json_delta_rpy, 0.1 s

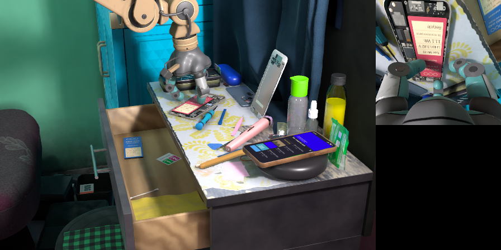R 425 628 775, 5 12 -99, -93 37 0, 50, tips 0 -38 120, 29 17 120, -30 17 119. Camera 1159 -272 1224, -58 70 -42, 77 63 -3

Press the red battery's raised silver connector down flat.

{"arm": {"position": {"x": -0.1, "y": 0.1, "z": 3.1}, "grip": 0.36, "thumb": {"thumb_x": 0.0, "thumb_y": 2.0, "thumb_z": -0.6}}}
